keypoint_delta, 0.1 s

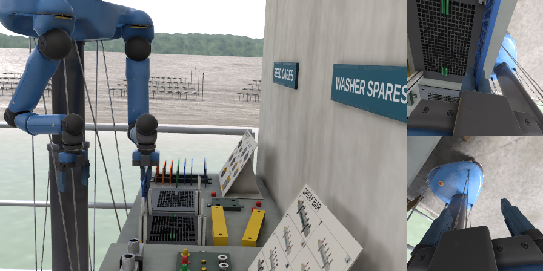R -453 464 1520, 0 100 0, -55 0 -84, 94. L -195 457 1538, 0 100 0, -100 0 -4, 9. Base. Camera 1459, 1 17 99, 100 -4 0

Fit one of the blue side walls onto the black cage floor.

R500500500 L501501499508500499491500499 B500500500
